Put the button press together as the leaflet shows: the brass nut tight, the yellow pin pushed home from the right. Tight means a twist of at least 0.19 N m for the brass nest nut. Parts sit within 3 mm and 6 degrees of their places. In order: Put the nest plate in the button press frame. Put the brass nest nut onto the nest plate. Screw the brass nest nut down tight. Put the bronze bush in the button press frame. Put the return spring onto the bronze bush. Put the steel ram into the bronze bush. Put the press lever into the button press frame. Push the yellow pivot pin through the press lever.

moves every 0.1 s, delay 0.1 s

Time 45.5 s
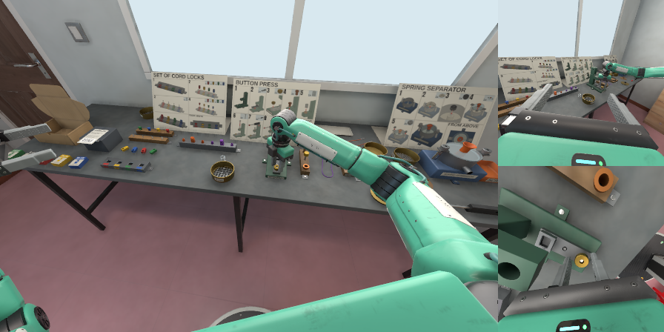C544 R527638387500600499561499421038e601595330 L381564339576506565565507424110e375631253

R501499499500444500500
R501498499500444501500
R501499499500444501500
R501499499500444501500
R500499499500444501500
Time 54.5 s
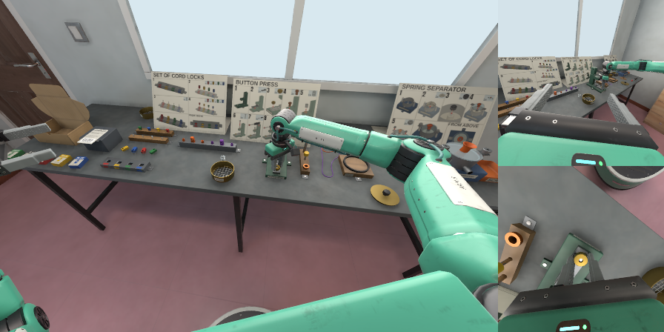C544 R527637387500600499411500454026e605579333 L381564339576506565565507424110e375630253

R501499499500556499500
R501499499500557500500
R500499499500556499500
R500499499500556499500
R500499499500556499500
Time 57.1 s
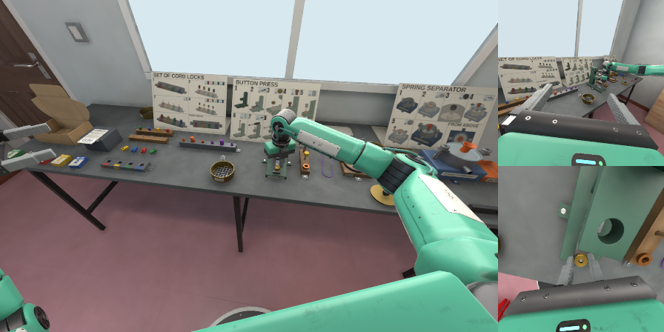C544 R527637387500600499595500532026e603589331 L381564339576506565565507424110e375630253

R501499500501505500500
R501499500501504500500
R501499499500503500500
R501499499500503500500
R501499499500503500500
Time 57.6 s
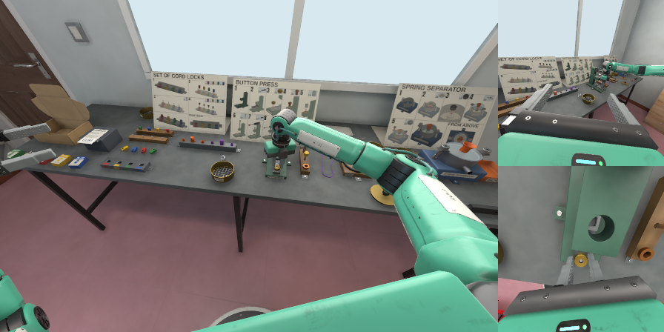C544 R527637387500600499597500523026e603589331 L381564339576506565565507424110e375630253

R501499499500505500500
R501499499500508500500
R500499500500509500500
R500499500500509500500
R501499500500508500500
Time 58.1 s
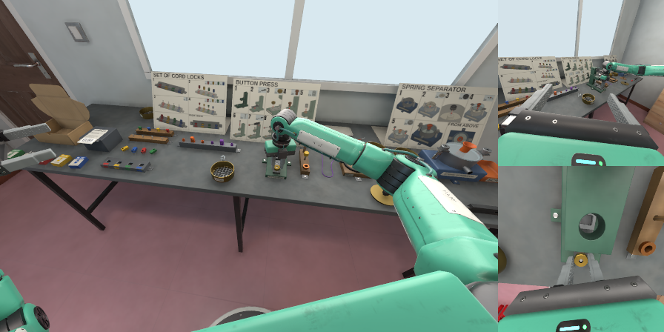C544 R527637387500600499599500512026e602590331 L381564339576506565565507424110e375630253

R501499499501508500500
R501499499501508500500
R501499499500508500500
R500499499500509500500
R500499499500509500500
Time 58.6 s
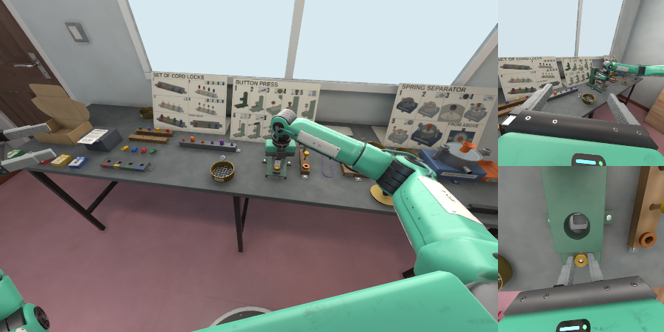C544 R527637387500600499600500498026e602590331 L381564339576506565565507424110e375630253

hold
hold
R500499499500501500500
hold
R500499499500501500518
hold
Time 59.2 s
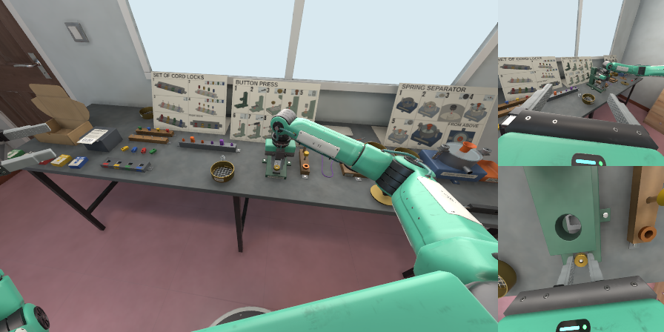C544 R527637387500600499600500492031e602591331 L381564339576507565565507424110e375630253

hold
hold
R501498499
R501489497
R502478495
R509469495504501499500
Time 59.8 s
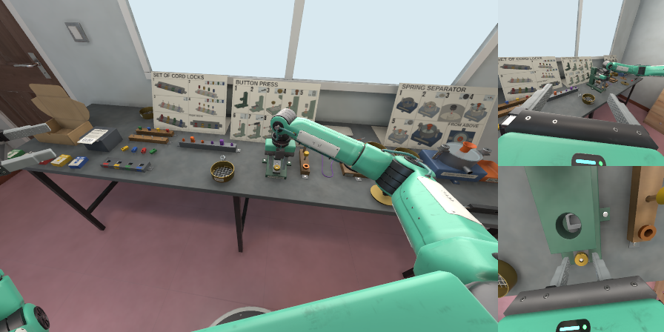C544 R527635386500600499600500491044e603589331 L381564339576507565565507424110e375630253

R518466497508501499503
R531471499512502499500
R541478502516502498504
R546483502517503498500
R546486503517503498500
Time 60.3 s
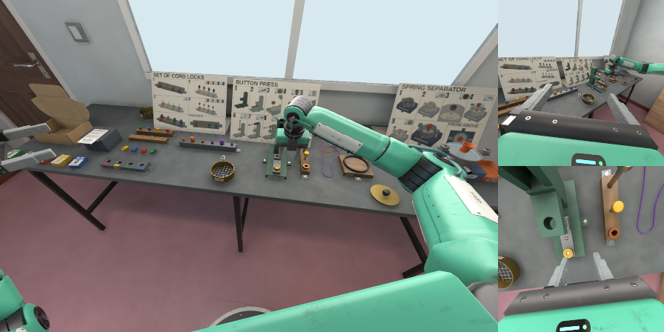C544 R541621386503598519599499488048e619583323 L381564339576506565565507424110e375630253

R544494504516503498500
R539503504515502497500
R525512504509501498500
R511516503
R502514503501500500500
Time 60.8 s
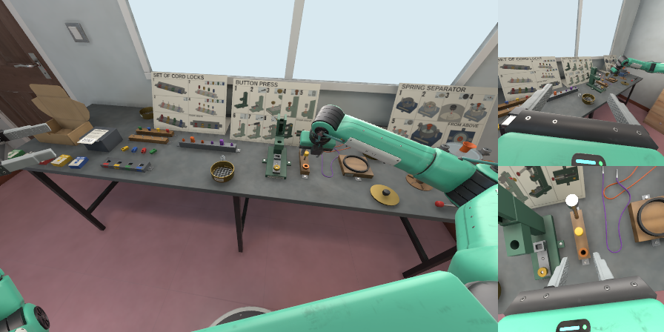C544 R559622389507591541599500484048e631582312 L381564339576507565565507424110e375630254

R500509501
R500505500
R501502499
hold
hold
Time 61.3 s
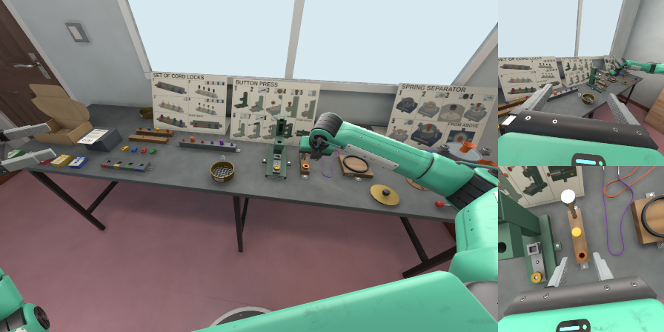C544 R559626390507591541599500484048e632583312 L381564339576507565565507424110e375630253

hold
R500508501
R500518503
R500524504499499500500
R501524504
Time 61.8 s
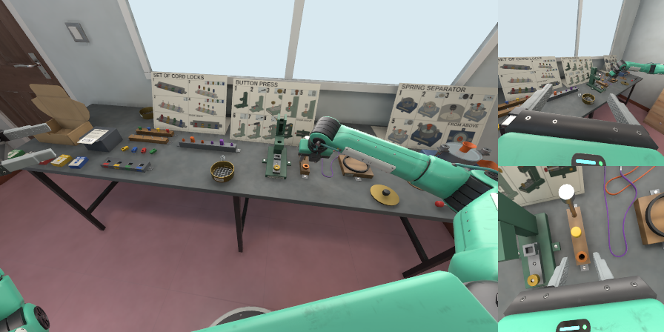C544 R559631391507591541599500484048e631584312 L381564339576507565565507424110e375630253

R501519503
R501513501
R500506500
R501503500
hold
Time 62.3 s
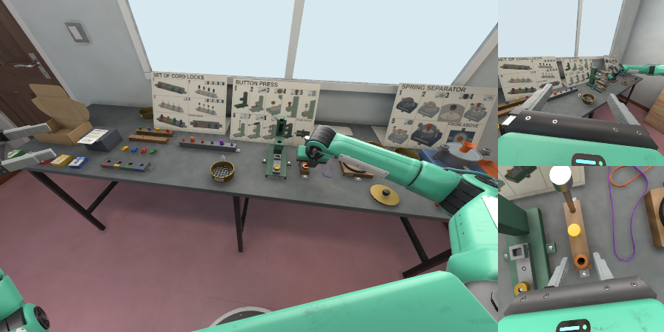C544 R559639392506591541599500485048e630588312 L381564339576507565565507424110e375630253

hold
R500499500500500500460
R500499500500500500460
R500499499500500500464
hold
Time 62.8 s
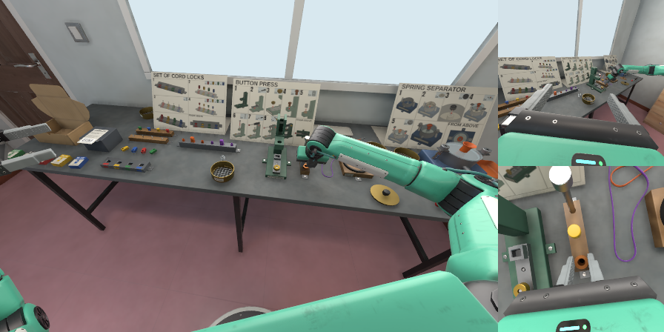C544 R560639392506591540599500485026e630588312 L381564339576507565565507424110e375630253

hold
hold
R500487499
R500474499
R498462500
R493457500
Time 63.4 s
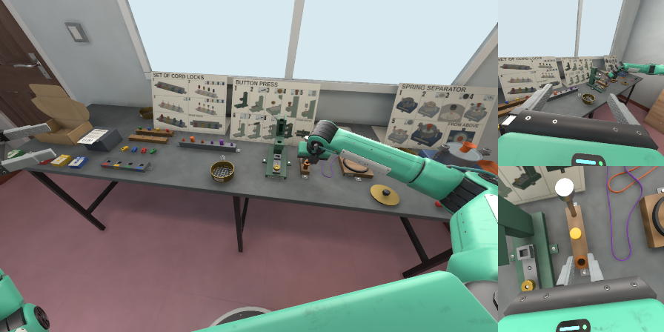C544 R560632392506591541599500485026e630586312 L381564339576507565565507424110e375630253

R486452503
R479452505501500500500e483486521
R473454508e477486525
R468456509e471487528
R462462510e466489529
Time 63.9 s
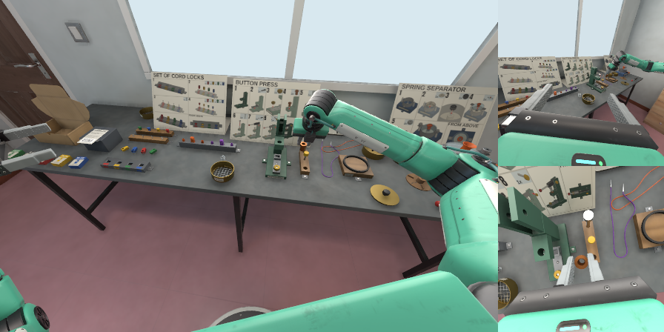C544 R550609395506591541599500485026e624580320 L381564339576507565565507424110e375630253

R458471512
R460490516501499500500
R466508518
R481517516
R494516513
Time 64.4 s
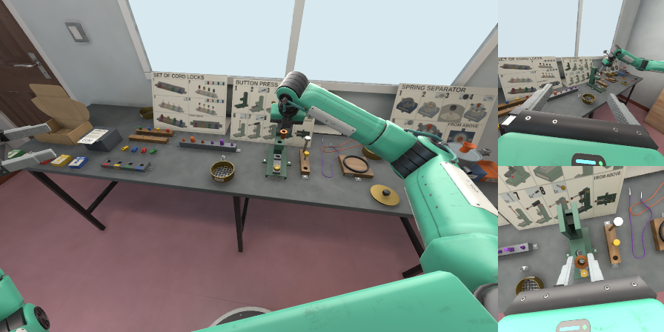C544 R530603403506591542599499486026e605577334 L381564339576506565565507424110e375630253

R502510507
R502504503
R502501501
hold
hold
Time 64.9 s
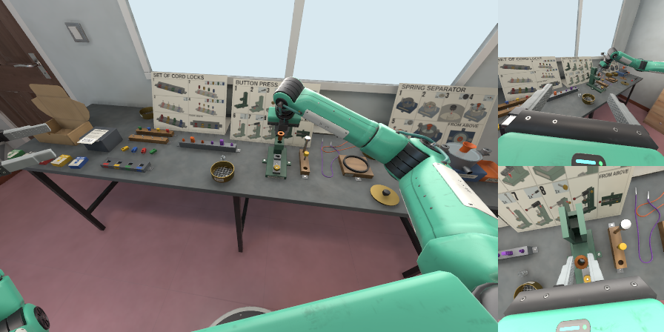C544 R530606406506591542599500486026e604579334 L381564339576506565565507424110e375630253

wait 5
R501499498
hold
R501499499
hold
hold
R500500499
R500502499
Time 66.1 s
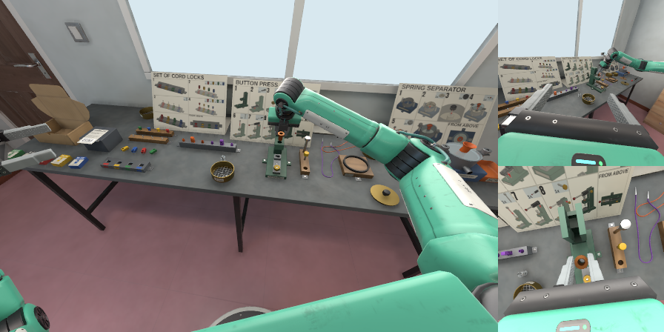C544 R530607406506591542599500486026e604579334 L381564339576506565565507424110e375630253

R501504500499500501500
R501504500
R501504500
R500504499
R500504499
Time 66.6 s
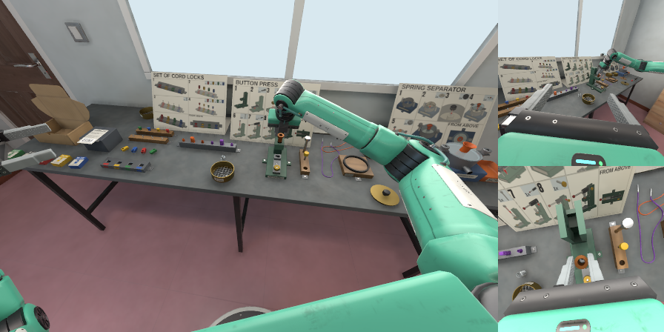C544 R530609406505591541599500486026e604580333 L381564339576507565565507424110e375630253

R500504499
R501504499
R501505499
R501505499
R500504499
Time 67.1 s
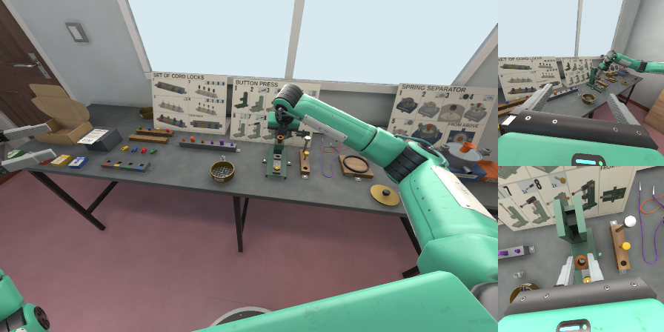C544 R530612406505591541599500486026e604581333 L381564339576507565565507424110e375630253

R500504499
R500505499
R501505499
R501504499
R501503499
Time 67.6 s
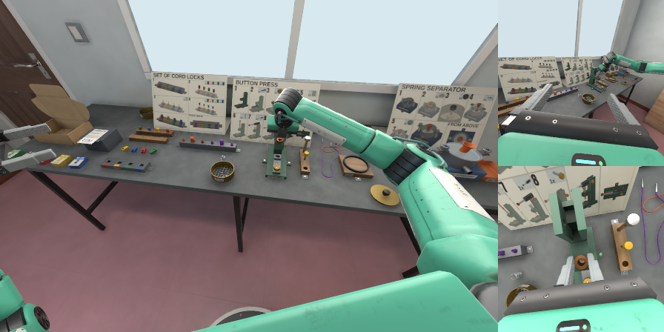C544 R530615406505591541599501486026e604582333 L381564339576507565565507424110e375630253

R501503499
R501502500
hold
hold
hold
R501499500
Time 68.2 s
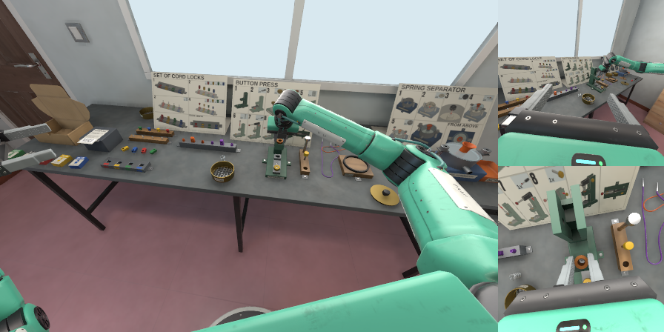C544 R530616406505591541599500486026e604583333 L381564339576506565565507424110e375631253

hold
hold
hold
R501499499500500500518
hold
hold
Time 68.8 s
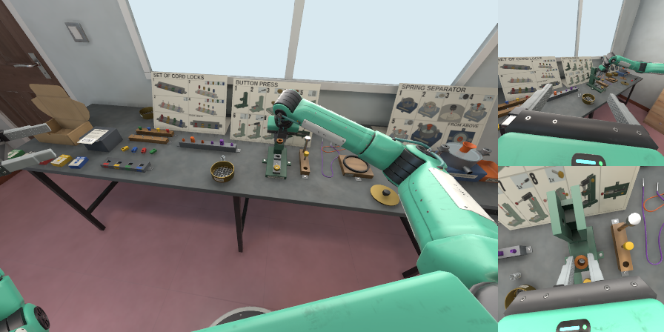C544 R530616406505591541599500486031e604583333 L381564339576506565565507424110e375630253

hold
R500499499
R500493496
R499484491
R489479489500498500500
R474482491501494500503
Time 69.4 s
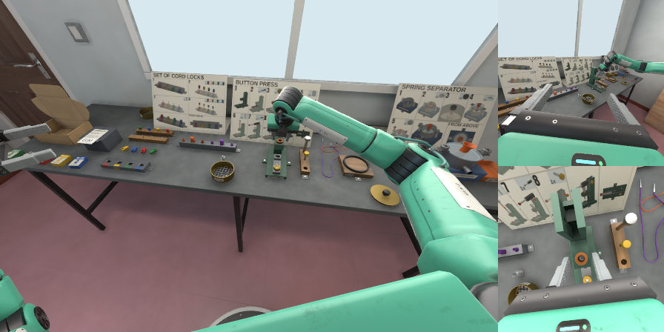C544 R529611404505591541599500487044e604581333 L381564339576507565565507424110e375630253

R460492496501491500500
R451503501501489500500
R447511504501488500500
R446515504501487500500
R447517503502487500500
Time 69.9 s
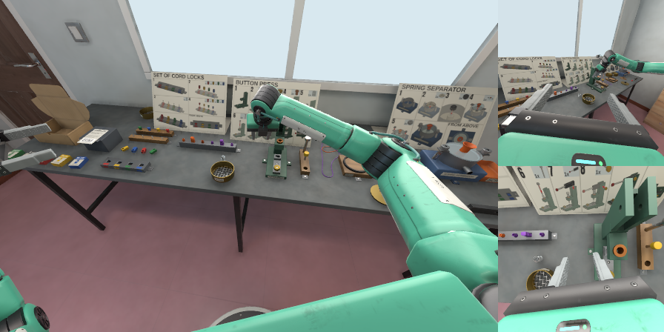C544 R507612404498590543600500504047e592581338 L381564339576507565565507424110e375630253

R448518503502487500500
R449519503502487500500
R449521503502487501500
R452524503502488501500
R456528503501489501500
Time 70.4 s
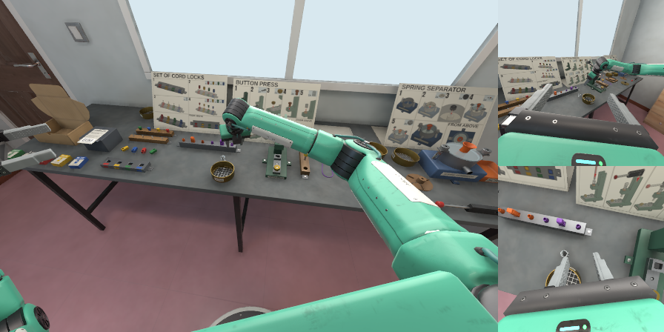C544 R479622406488589543596500527047e572585342 L381564339576506565565507424110e375630253

R469529504501492501500
R485528504
R497521503
R501512502
R501507501500499500500
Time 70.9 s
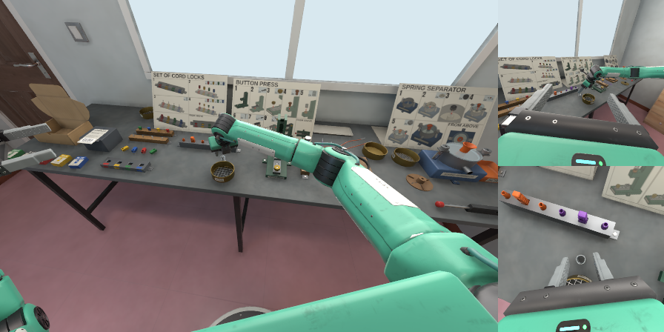C544 R468636407484589543593500536047e560590341 L381564339576507565565507424110e375630253

R501504500
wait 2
R501499499
hold
R501501499
R500508498501501501500
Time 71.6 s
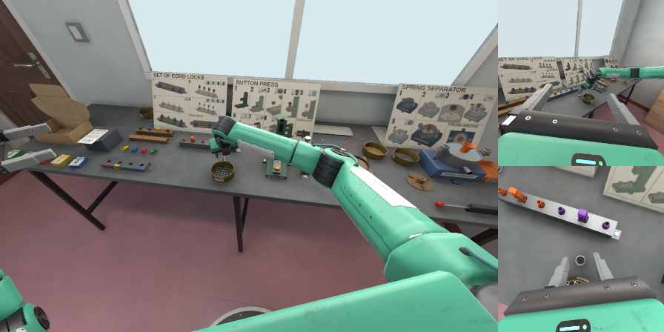C544 R468637408483589542593500537047e560591340 L381564339576506565565507424110e375630253

R499514497
R499515498
R500511500
R500507500
hold
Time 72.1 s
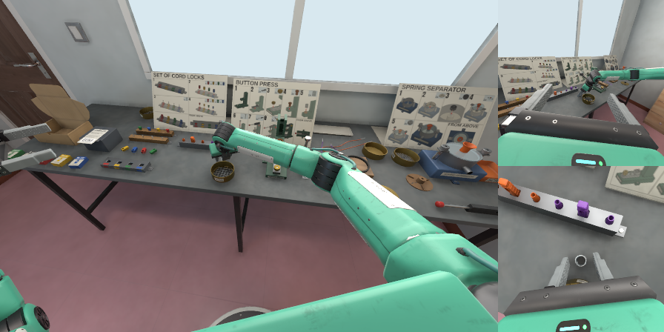C544 R467644407483589543593500536047e559594339 L381564339576506565565507424110e376630253

R501499500
R501499500500500500460
R501499500500500500460
R501499499500500500460
R502499499501500500475
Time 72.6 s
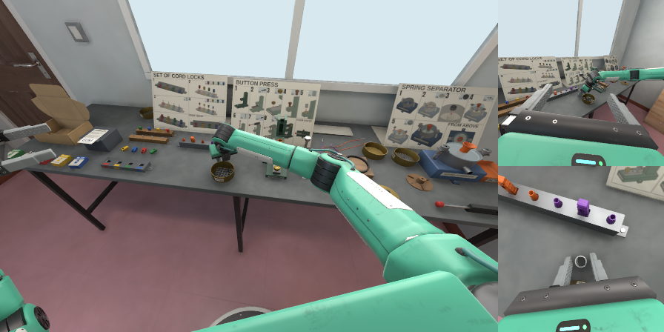C544 R467645408483589543593500536021e559594339 L381564339576506565565507424110e376630253

hold
R501499499
hold
hold
R501487499
R502474499
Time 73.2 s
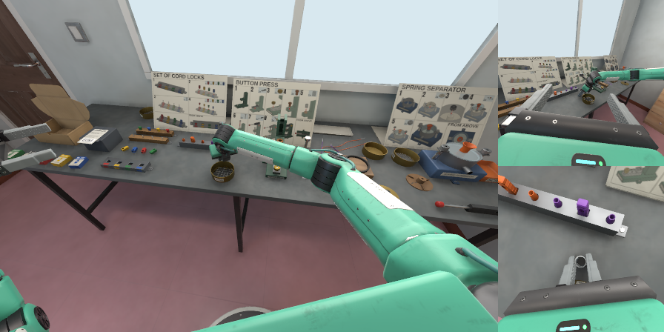C544 R467644408483588544593500536020e559594340 L381564339576506565565507424110e375630253

R506463499
R514460497
R528461496
R540466494499500500500
R547470494499499500500
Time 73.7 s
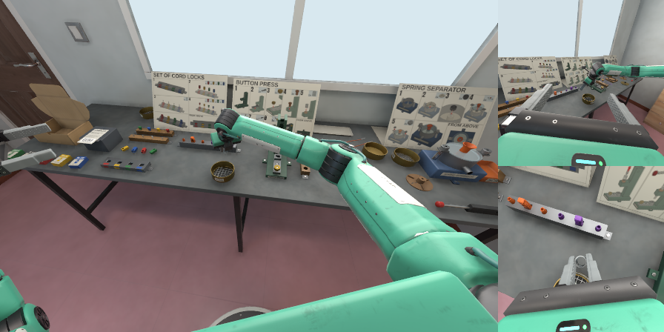C544 R475626407483588544593500536020e571586341 L381564339576506565565507424110e376630253

R548472493
R549473493
R549475493
R551476493
R551477493
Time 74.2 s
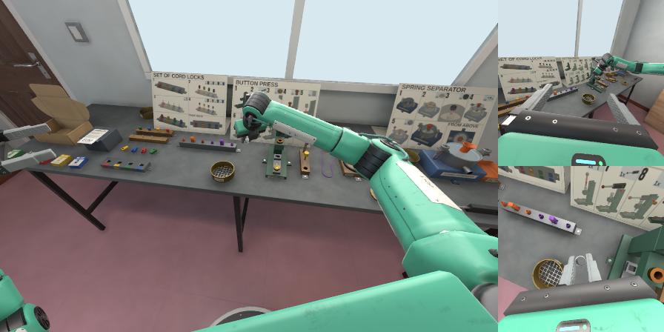C544 R497613404483588544593500537020e589582339 L381564339576506565565507424110e375630253

R552478493499499500500
R551482493
R547491497
R541500501
R526508507
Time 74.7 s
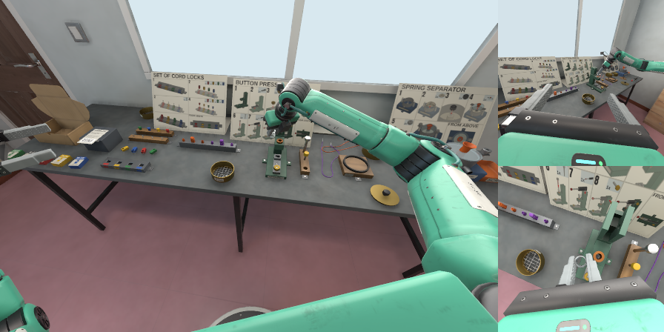C544 R523604402482589543593500538020e610578331 L381564339576506565565507424110e375630253

R511512510
R502510508
R500505504
hold
hold
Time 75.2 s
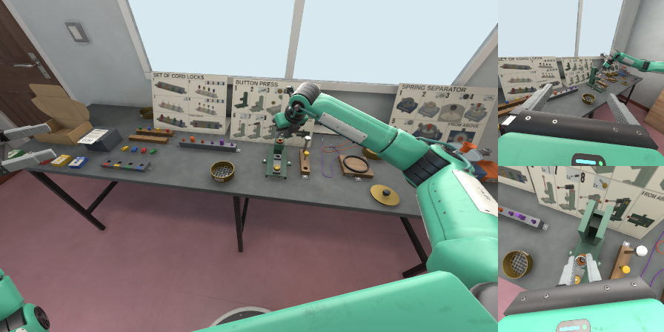C544 R530609406483589542593500538020e613580328 L381564339576507565565507424110e375630253

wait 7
R501500499
R501502499
R500504499
R500504500
R500504500
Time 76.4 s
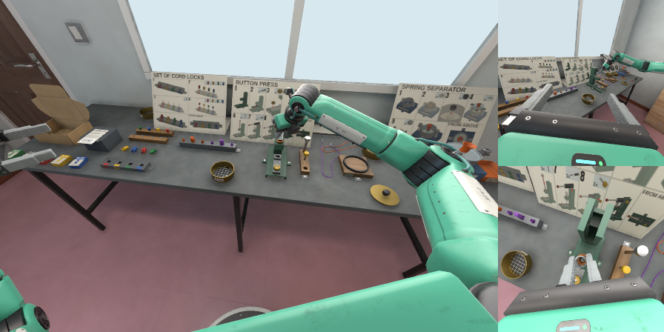C544 R529610406483589542593500538020e613580328 L381564339576507565565507424110e375630253

R501504500
R501504499
R501503499
R500502499
hold
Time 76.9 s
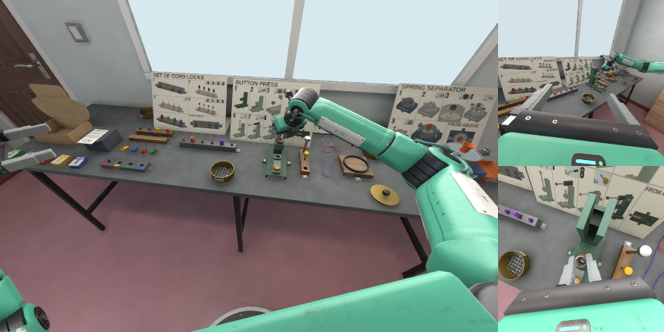C544 R529612406483589543593500538020e613581328 L381564339576506565565507424110e375630253

R500499499
hold
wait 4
R501499499500500500521
hold
hold
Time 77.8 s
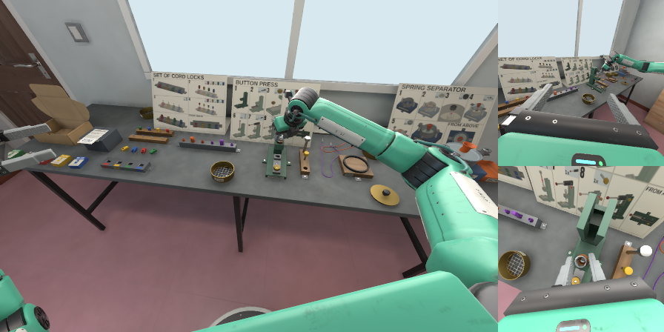C544 R529612406483589542593500538040e613581328 L381564339576506565565507424110e375630253

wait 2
R501493496
R503483491
R509473489500501500500
R516468490498502499504
R528473499496506499500
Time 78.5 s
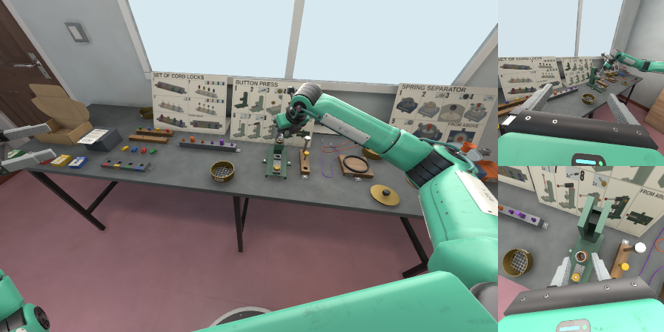C544 R532605403483589542593500537041e616577327 L381564339576506565565507424110e375630253

R539483511493509498500
R548493520491511498500
R549497523491512498500
R547504522492512498500
R542511519492510498503
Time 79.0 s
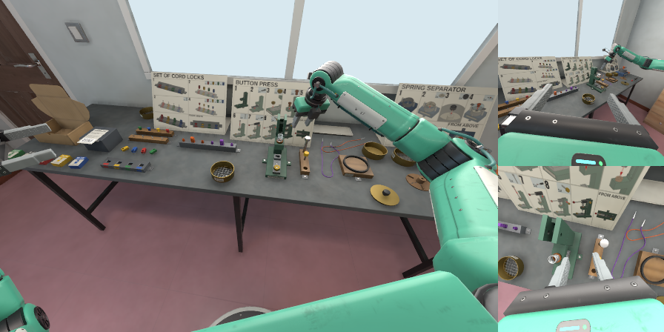C544 R551599410492594533598501522045e618573326 L381564339576507565565507424110e375630253

R531518514494507499500
R515520508498504499500
R504518503
R500512500
R500506500500500500500
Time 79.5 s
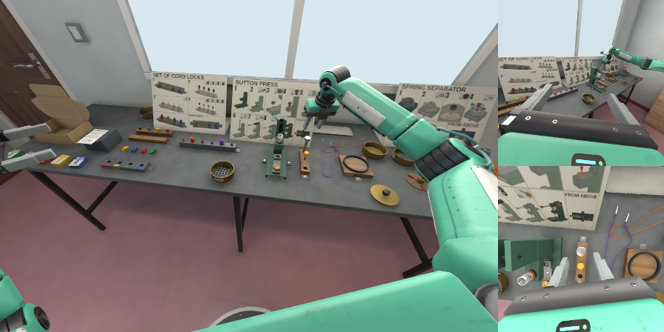C544 R564608417497597526599500511048e617575326 L381564339576507565565507424110e375630253

R500503499
R500501499
R500500499
hold
hold
R500508500
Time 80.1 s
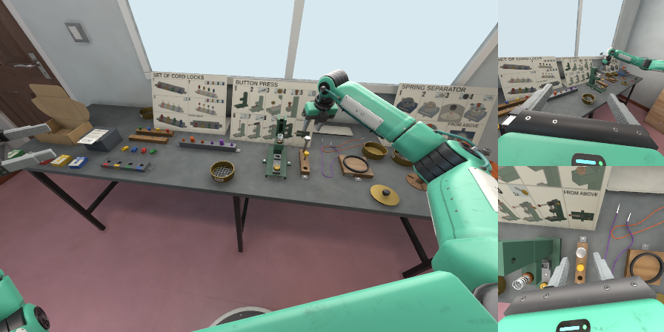C544 R563610417497597526599500511048e617575326 L381564339576507565565507424110e375630253

R499518502
R499525502
R499525502500500499500
R500519502
R500513501
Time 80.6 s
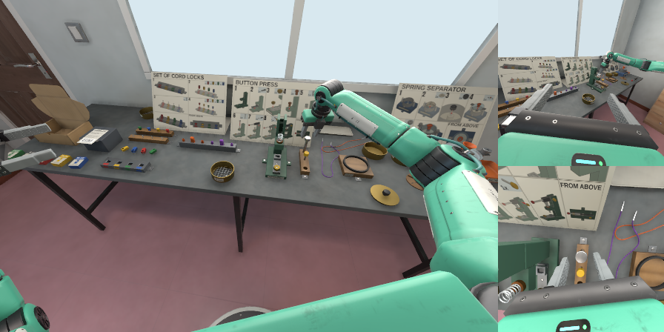C544 R563619418497597525599500511048e616578326 L381564339576507565565507424110e375630253

R500507500
R500503499
hold
hold
R500499499500500500460
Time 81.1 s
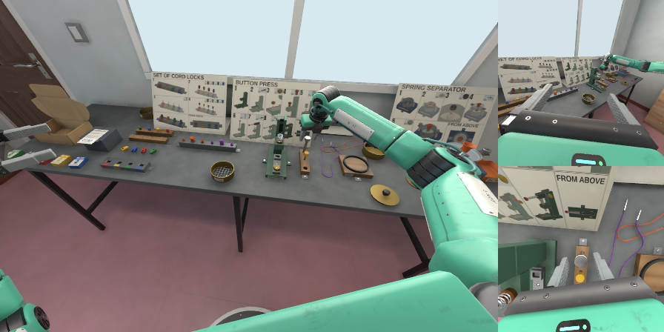C544 R563623418498597525599499511048e616580326 L381564339576507565565507424110e375630253

R500499499500500500460
R500499499500500500460
R500499499500500500472
hold
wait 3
R501487499
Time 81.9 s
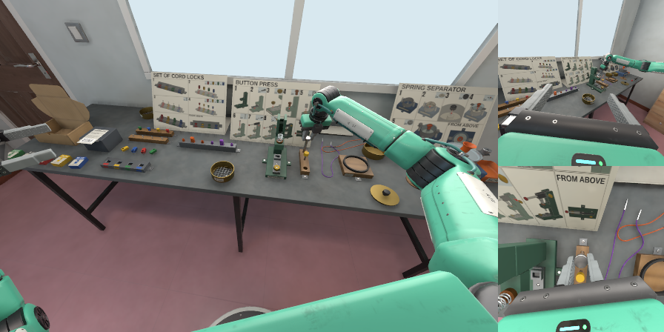C544 R563623418498597525599499511025e616580326 L381564339576507565565507424110e375630253

R500475499
R498461498
R495456496500498500500
R489451493500496501500
R482451489500494501500
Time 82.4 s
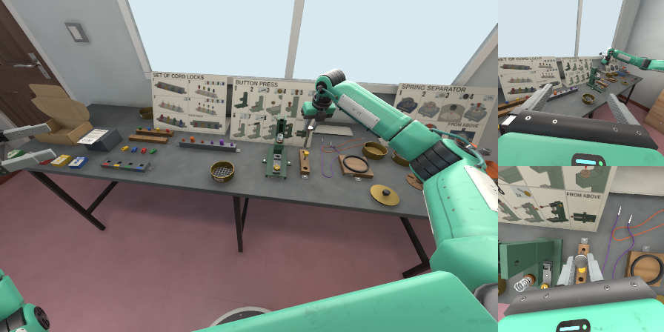C544 R562607418497597525599499513025e615575328 L381564339576507565565507424110e375630253

R476452486500493500500
R471453484500492500500
R469457483500492500500
R466460481500492501500
R463464479500493501500
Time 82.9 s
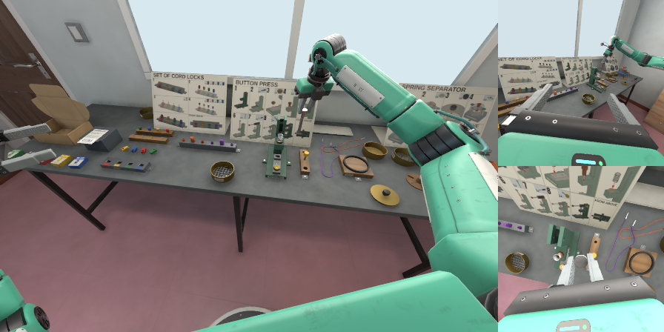C544 R546582409493597525596500527025e610564333 L381564339576507565565507424110e375630253

R461471479500493500500
R463489483500493500500
R469507490500494500500
R483517500
R496516507
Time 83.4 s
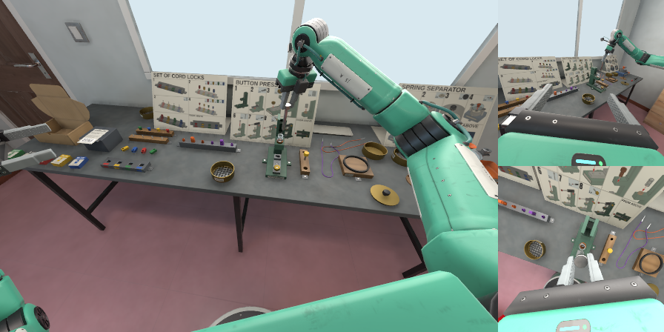C544 R529579403491597524593500537025e602563337 L381564339576506565565507424110e375630253

R502510506
R502505503
hold
hold
hold
hold
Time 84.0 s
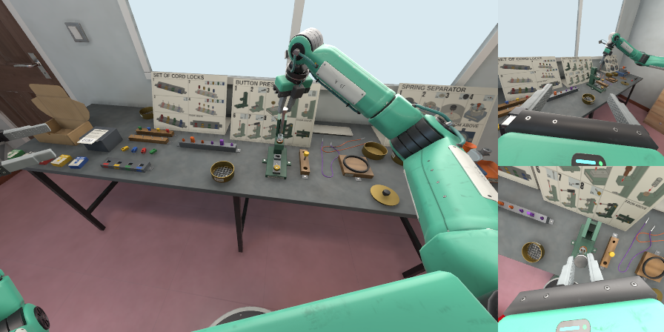C544 R530582405490597524593500537025e602565337 L381564339576507565565507424110e375630253

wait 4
R501500499
R501502499
R501504500501499500500
R501504500
R501504499
R500504499
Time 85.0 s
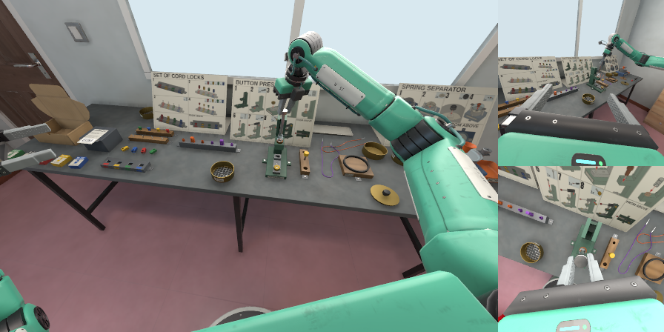C544 R530584405490596524593500538025e602566336 L381564339576507565565507424110e375630253

R500504499
R501504499
R501505499
R501505499
R501504499
